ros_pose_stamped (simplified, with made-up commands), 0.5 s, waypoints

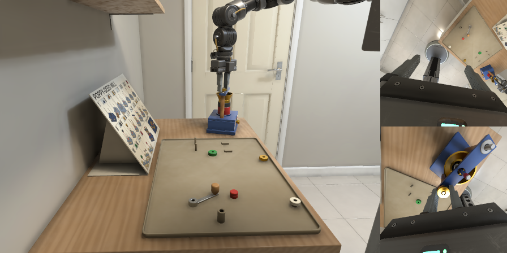R 213 -657 1065, 0 0 -100, -99 -16 0, 27. L 455 -49 1432, 0 0 -100, 0 -100 0, 110. Base. Camera 876 193 1275, -48 -81 -34, -86 51 -1
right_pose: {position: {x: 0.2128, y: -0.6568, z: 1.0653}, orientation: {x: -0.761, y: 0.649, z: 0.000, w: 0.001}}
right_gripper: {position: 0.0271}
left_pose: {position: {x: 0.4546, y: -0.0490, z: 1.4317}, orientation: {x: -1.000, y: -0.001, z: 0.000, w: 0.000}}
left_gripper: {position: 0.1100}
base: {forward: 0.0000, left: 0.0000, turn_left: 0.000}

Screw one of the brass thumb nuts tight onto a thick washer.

right_pose: {position: {x: 0.2130, y: -0.6571, z: 1.0651}, orientation: {x: -0.319, y: 0.948, z: 0.000, w: 0.001}}
right_gripper: {position: 0.0174}
left_pose: {position: {x: 0.4545, y: -0.0492, z: 1.4314}, orientation: {x: -1.000, y: 0.000, z: 0.000, w: 0.001}}
base: {forward: -0.0002, left: 0.0000, turn_left: 0.000}
